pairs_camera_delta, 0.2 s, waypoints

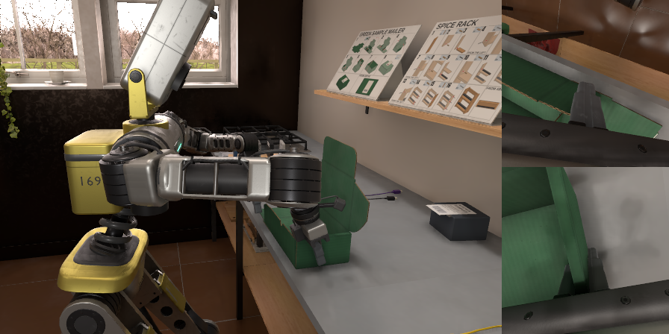R 173 231 957, 30 89 34, 25 28 -93, 9. L 22 130 1168, 17 98 -6, -24 10 97, 0. Base. Camera 511, 1 -96 -28

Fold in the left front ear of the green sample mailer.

R: position x=+0 y=+3 z=+1 rotation rx=+0.0 ry=+0.1 rz=-0.1 grip=-2 | L: position x=+29 y=-1 z=+4 rotation rx=+2.3 ry=-0.4 rz=-0.7 grip=+1 | base forward=+0 left=+0 turn_left=+0.0
